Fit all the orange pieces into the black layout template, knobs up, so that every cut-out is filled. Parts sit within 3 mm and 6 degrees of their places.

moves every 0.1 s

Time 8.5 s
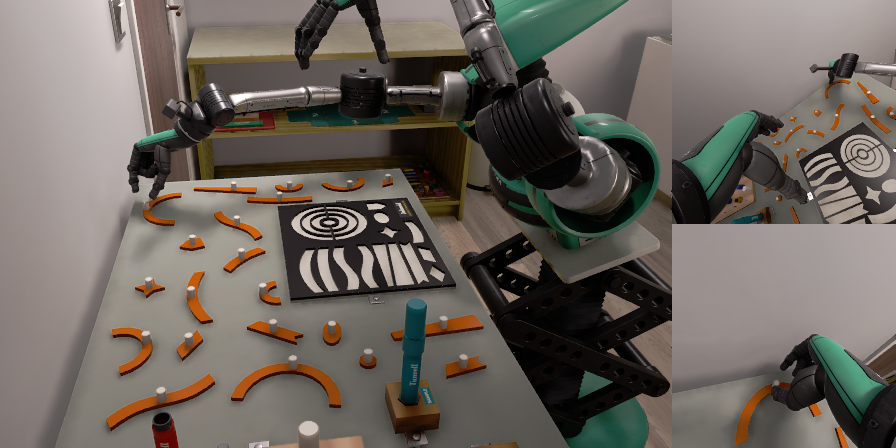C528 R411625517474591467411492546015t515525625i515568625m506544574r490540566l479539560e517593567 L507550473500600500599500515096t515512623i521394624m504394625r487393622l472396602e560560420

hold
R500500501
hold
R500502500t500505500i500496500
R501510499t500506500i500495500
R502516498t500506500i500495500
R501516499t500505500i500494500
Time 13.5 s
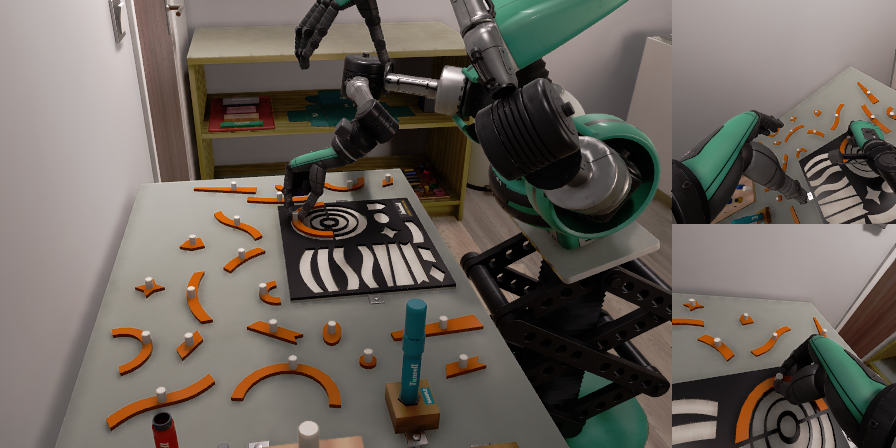C528 R485627500475592468411491544001t515535624i516557626m507545564r490541558l478541552e519590589 L507550473500600500599500515096t515512623i521394624m504394625r487393622l472396602e560560420

R500503501
R500503500
R500504500
R501503500
R501502500
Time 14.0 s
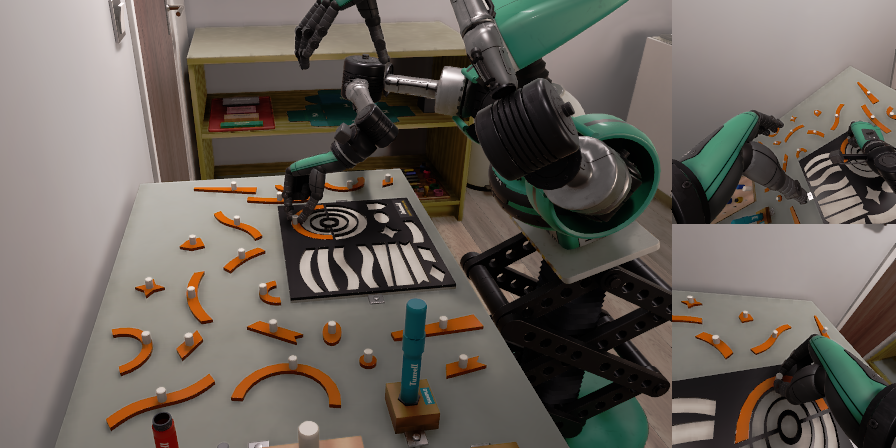C528 R485629500475591468411491544001t515535624i516557626m507545564r490541558l478541552e519591589 L507550473500600500599500515096t515512623i521394624m504394625r487393622l472396602e560560420

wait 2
R500500500r499501499
R500499500t500503499i500497499
R500497500t500499500i500501500r500499500
Rr501499501
Rt500499500i500502500
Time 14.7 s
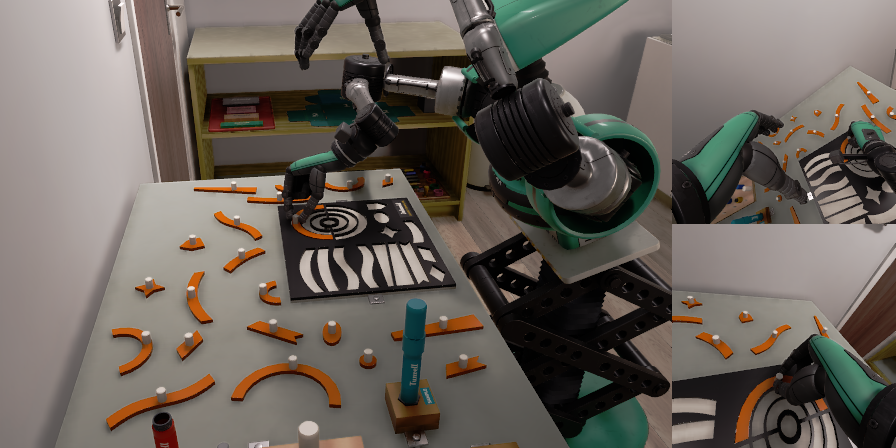C528 R485629500475592468411491544002t515534624i516558626m507545564r490541558l478541552e519590589 L507550473500600500599500515096t515512623i521394624m504394625r487393622l472396602e560560420

Rt500498500i500502500
Rt500497500i499503500
Rt500491500i499509500m500498503r500500502l500499502
Rt500493500m500500504r499500504l500499504
Rm500501505r499499503
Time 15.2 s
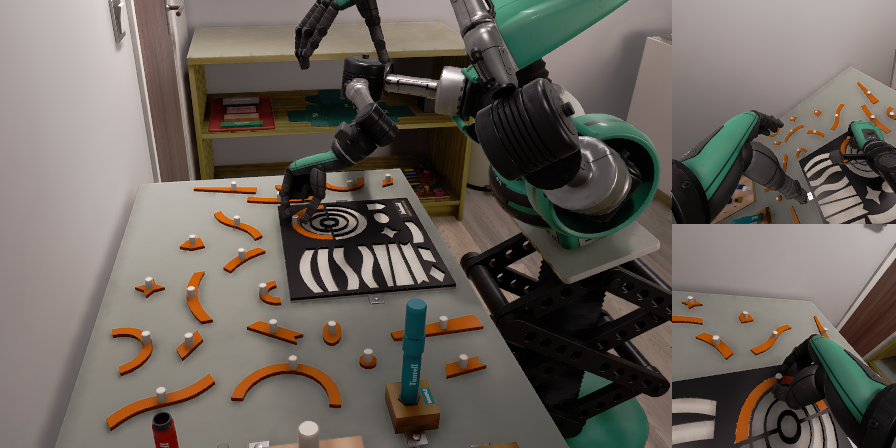C528 R485629500475592468411491544013t515527624i515566626m507544567r491541560l478540554e519590589 L507550473500600500599500515096t515512623i521394624m504394625r487393622l472396602e560560420

Rm500500504l500500503
R500498500m500500503r500500502
R499491501r500500502l500500502
R497482503501500499500m499500502r500500502
R486480515504501497500r500500502l501500501
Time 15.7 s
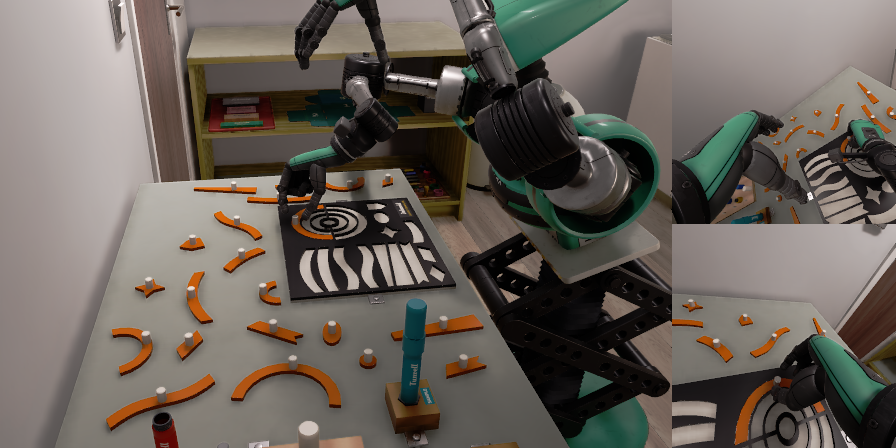C528 R485626501476592469411491544016t515525624i515568626m506544571r490540564l478540558e519589590 L507550473500600500599500515096t515512623i521394624m504394625r487393622l472396602e560560420

R473484529507501494500m500500502r500500502
R462490540510501492500m500500502r500500502l501499501
R458495544511501492500
R457498545511501492500
R458498545510501492500m500500501
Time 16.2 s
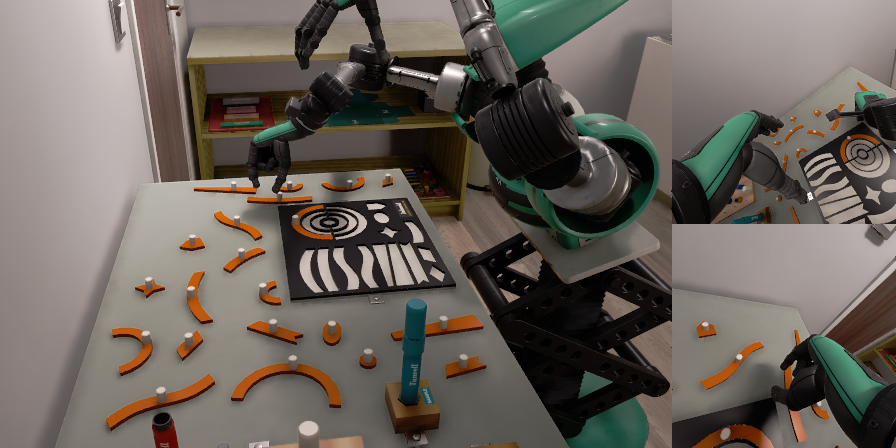C528 R468621520488598484411496545016t515525624i515569626m506544573r490540566l479539559e522586597 L507550473500600500599500515096t515512623i521394624m504394625r487393622l472396602e560560420

R460499543510502493500
R463501539510502493500
R470504531508501495500
R479506522506500496500
R489506512
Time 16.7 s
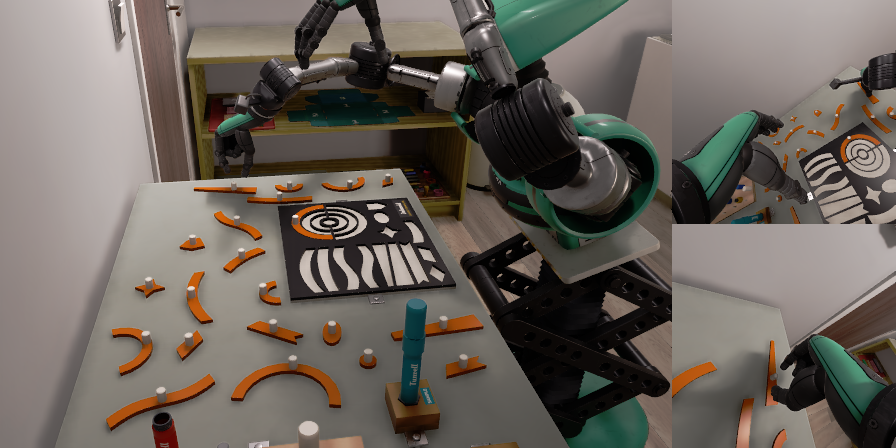C528 R452623538500600498411500546016t515525624i515569626m506544574r490540566l479539559e522585598 L507550473500600500599500515096t515512623i521394624m504394625r487393622l472396602e560560420

R496505505
hold
R500503500
hold
R500502500
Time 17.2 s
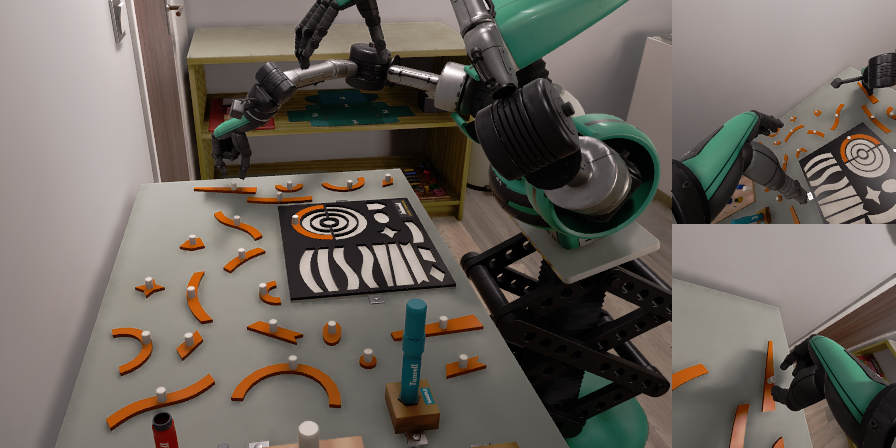C528 R450625539500600499411500546016t515525624i515569626m506544574r490540566l479539559e522586598 L507550473499600500599500515096t515512623i521394624m504394625r487393622l472396602e560560420

hold
hold
hold
R501506499t500505500i500494500
R500513499
R500515499i500493500
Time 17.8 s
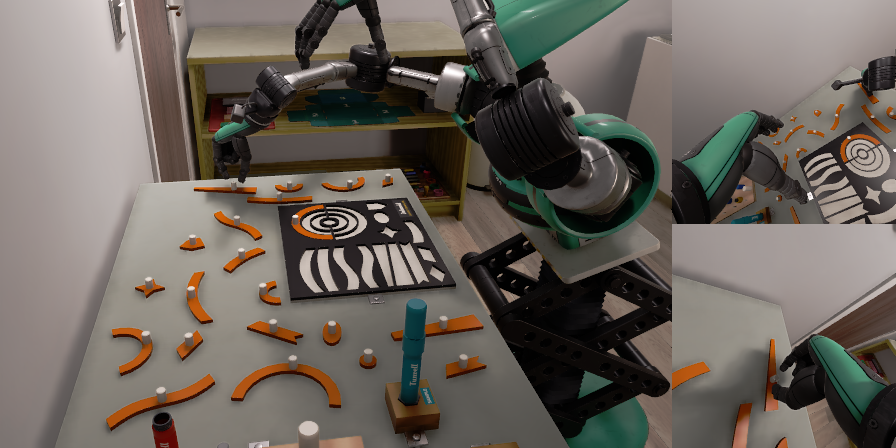C528 R451628539500600499411500546010t515529624i515564626m506544574r490540566l479539559e522587598 L507550473499600500599500515096t515512623i521394624m504394625r487393622l472396602e560560420

R500510500t500504500i501493500
R501505500t500504500i501493500
Rt500504500i501493499
Rt500504500i501493499
Rt500502499i500496499
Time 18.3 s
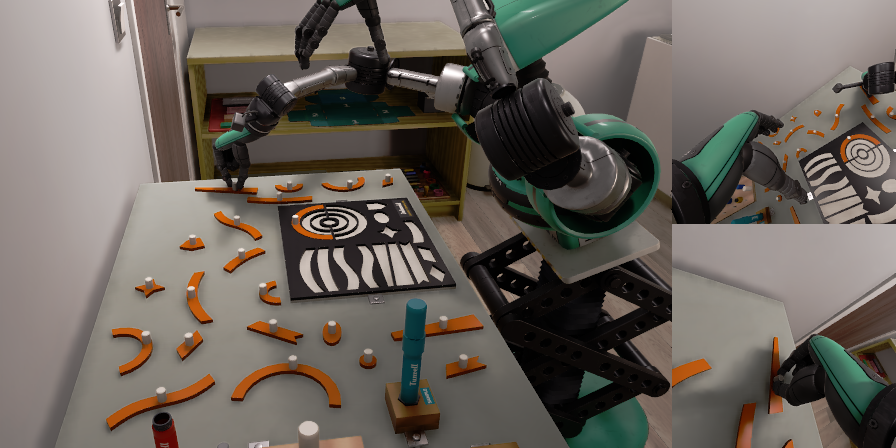C528 R450630539500600499411500546002t515533625i516556626m506544574r490540566l479539559e522588598 L507550473499600500599500515096t515512623i521394624m504394625r487393622l472396602e560560420

Rt501506498i501493498m500500498r500500498l500500499
R500500500t501508497i501493497m500500497r500500497l500500497
Rt501509498i501492498m500500497l501500497
Rm500500497r500500497
Ri501492497m500500497r500500497l501501498
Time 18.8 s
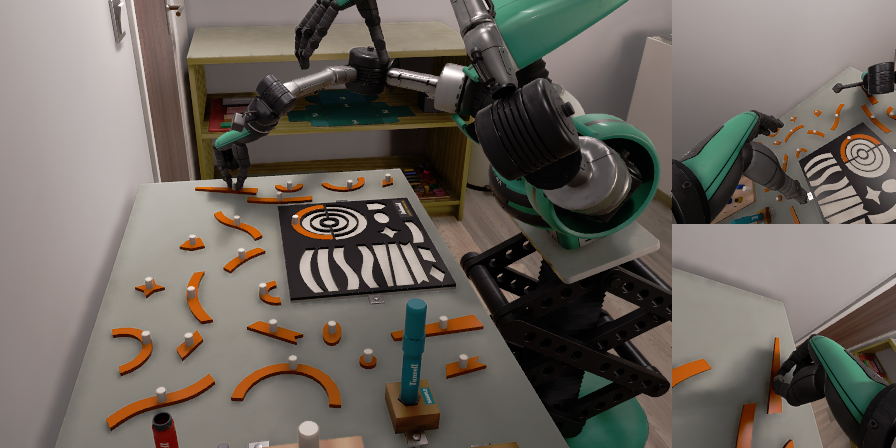C528 R450630539500600499411500546001t515534624i516555626m506544571r490540563l479539556e522588598 L507550473500600500599500515096t515512623i521394624m504394625r487393622l472396602e560560420

Rt500507498m500500497l500500498
Rm500500497r500500497l500500498
Rm500500497l500500498
hold
R500494500m500500498r500501499l500501499
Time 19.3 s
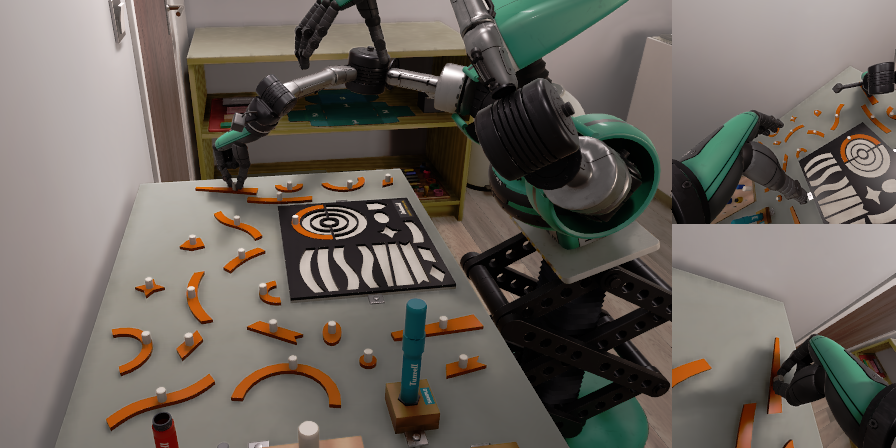C528 R450630539500600499411500546001t515533624i516555626m506544566r490540559l479540553e522588598 L507550473500600500599500515096t515512623i521394624m504394625r487393622l472396602e560560420

R500485500
R506476495500497500500
R515473486500490500500i501493498r500501499l500501499
R524477477501484500500
R529485473500480500500
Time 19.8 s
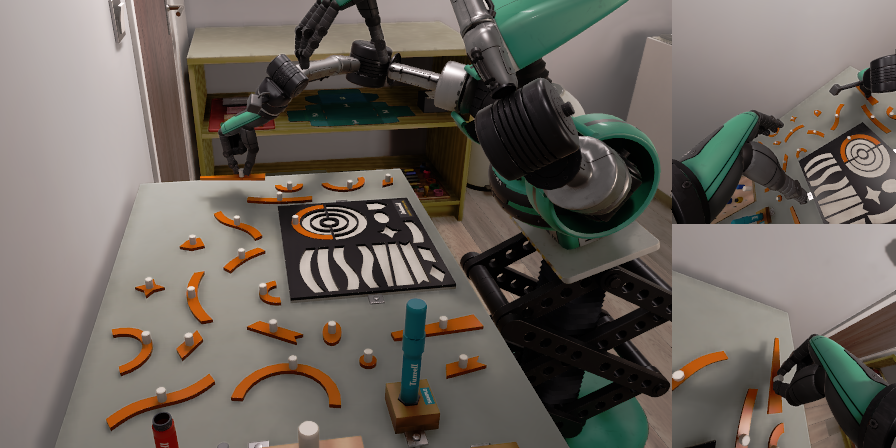C528 R457620532500600500405500532001t515534624i516555626m506544565r490541558l478541552e522584598 L507550473499600500599500515096t515512623i521394624m504394625r487393622l472396602e560560420

R531493471500479500500
R531498471500479499500
R531499470500479499500
R531500470500479500500
R531500470499478500500
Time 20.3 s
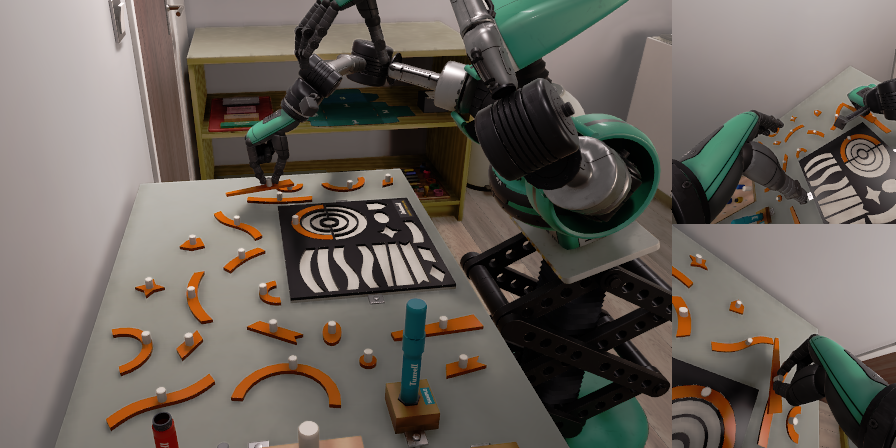C528 R472619518500600500400500496001t515534624i516555626m506544565r490541558l478541552e523584600 L507550473500600500599500515096t515512623i521394624m504394625r487393622l472396602e560560420

R531500471499478500500
R531499471499479499500
R531499471500479499500
R531499470500479500500
R531500471500479500500
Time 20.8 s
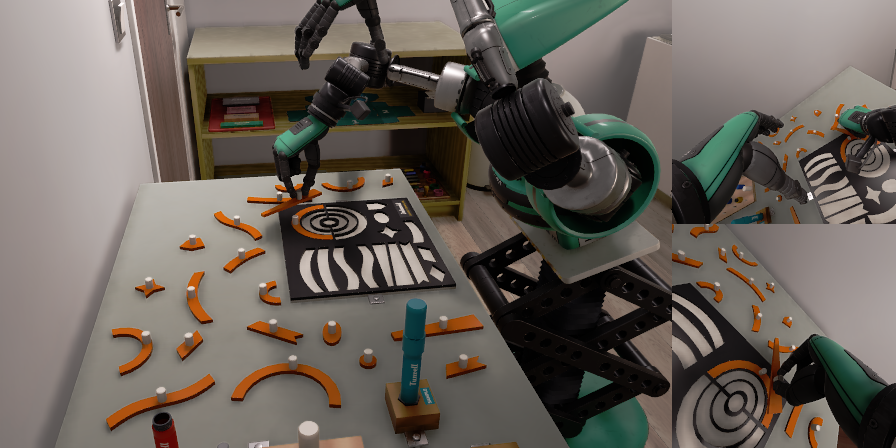C528 R487619503500600500409500459001t515534624i516555626m506544565r490541558l478541552e522585597 L507550473500600500599500515096t515512623i521394624m504394625r487393622l472396602e560560420

R531500471499479500500
R531499471499478499500
R531499471499478500500e497498488
R531499471500479500500e496499484
R531499471500479500500e496500483
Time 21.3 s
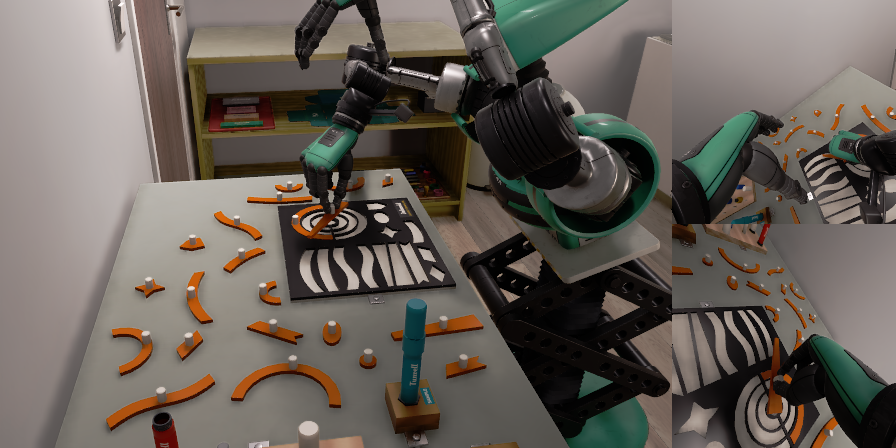C528 R503619488500600500430500429001t515534624i516555626m506544565r490541558l478541552e520585591 L507550473499600500599500515096t515512623i521394624m504394625r487393622l472396602e560560420

R531499471500479499500
R530499471499479500500
R531500471499479500500
R531502472499479500500
R529504473500481500500t501508498r499501500
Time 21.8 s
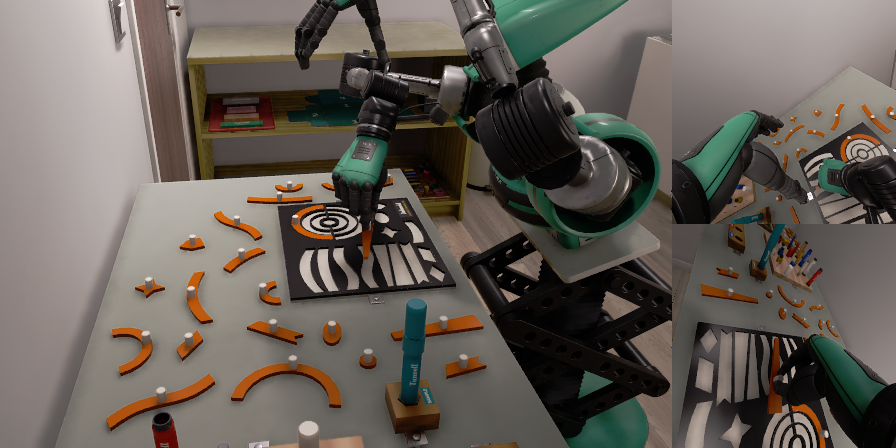C528 R518619474500600500460500408001t515534624i516555626m506544565r490541558l478541552e518586581 L507550473500600500599500515096t515512623i521394624m504394625r487393622l472396602e560560420

R523509478500485500500
R515515486500490500500
R508517494499494499500
R502513498
R500507500
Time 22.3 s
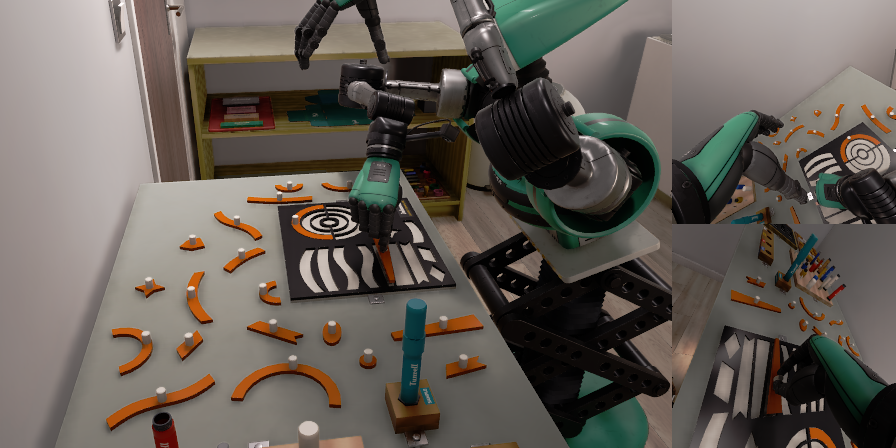C528 R523626469501600499473500404001t515534624i516556626m506544565r490542558l478541552e517590575 L507550473500600500599500515096t515512623i521394624m504394625r487393622l472396602e560560420

R500503500
hold
hold
hold
R500501502
R500502503498500501500
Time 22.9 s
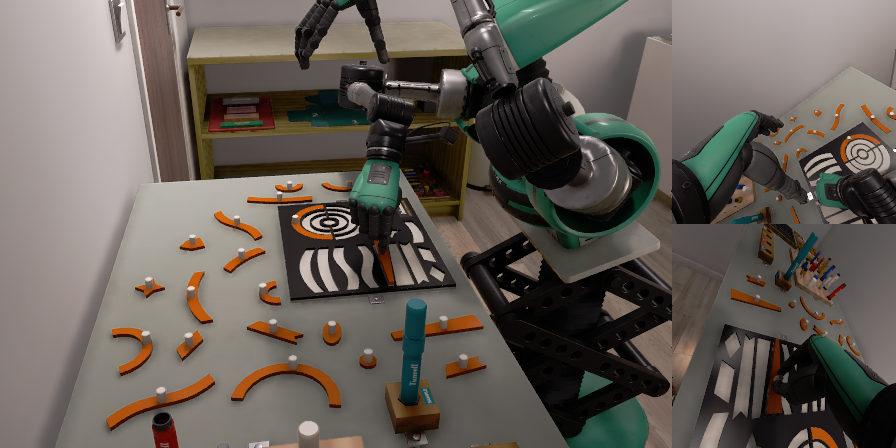C528 R523626469501600499473499404001t515534624i516556626m506544565r490542558l478541552e517591576 L507550473500600500599500515096t515512623i521394624m504394625r487393622l472396602e560560420

R500504504497499501500
R500504503
R500504501
R500503500
R500503500
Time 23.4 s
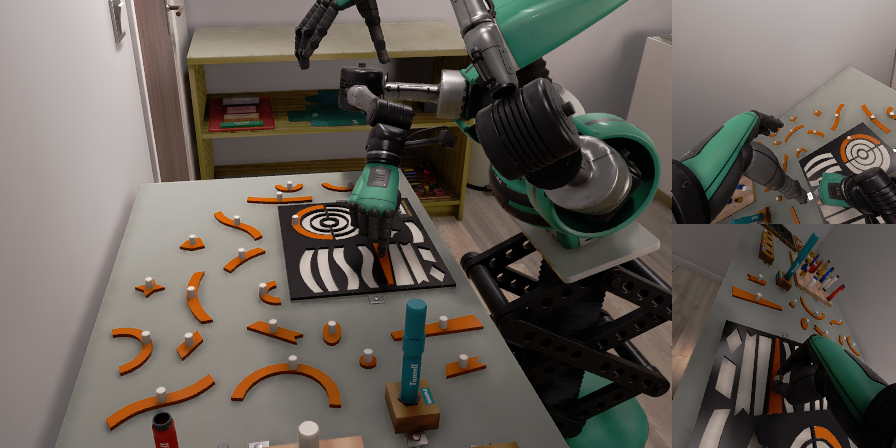C528 R523628470500600497474497404001t515534624i516556626m506544565r490542558l478541552e517593578 L507550473500600501599500515096t515512623i521394624m504394625r487393622l472396602e560560420

R500503500
hold
hold
R501498500t501506498
R501497500t500503499i500497499
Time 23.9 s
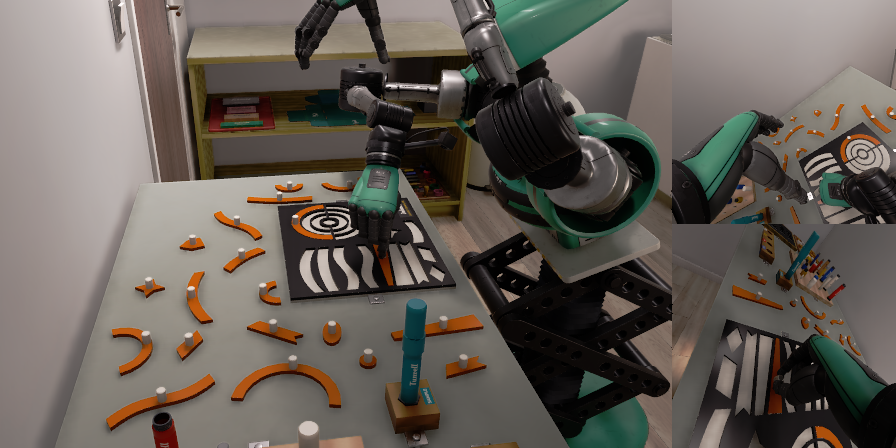C528 R523629470500600497473497404001t515534624i516556626m506544565r490542558l478541552e517593578 L507550473500600500599500515096t515512623i521394624m504394625r487393622l472396602e560560420

Rt500499500i500501500
R500499500
Rt500498500i500502500
Rt500498500i500502500
Rt500496500i499504500
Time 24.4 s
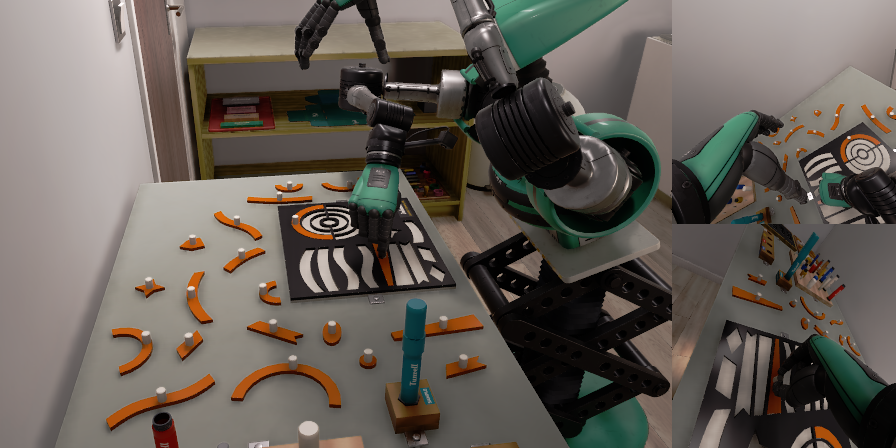C528 R523629470500600497474497404004t515531624i516558626m506544565r490542558l478541552e517593578 L507550473500600500599500515096t515512623i521394624m504394625r487393622l472396602e560560420

Rt500491500i499511500m500499503r500498503l500499502
Rt500494500m500498504r501498504l501497503
Rt500497500m500500507r501497504l501498504
Rr500498503l500500502
Rt500501500i500500499r500500502l500500502 Lm500503500
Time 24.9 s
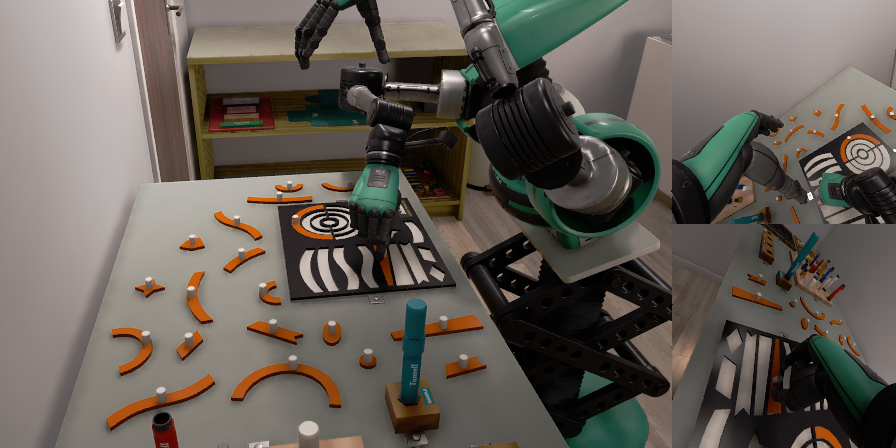C528 R523629470500600497474497404016t515525624i515569626m506544572r490539563l478540556e517593578 L507550473500600500599500515096t515512623i521394624m504394625r487393622l472396602e560560420

Rm500500502r500500502l501499502 Li498500500m500520498r500513502l500503502
Rm500500502l501499503 Li496500500m500547483r500546492l502524507
Rr500500502 Li495500500m502555459r502561468l506556494
Rr500501501 Lm502538454r503549450l507560465
Rr500501501 Li498500500m502515468r502520455l504537454
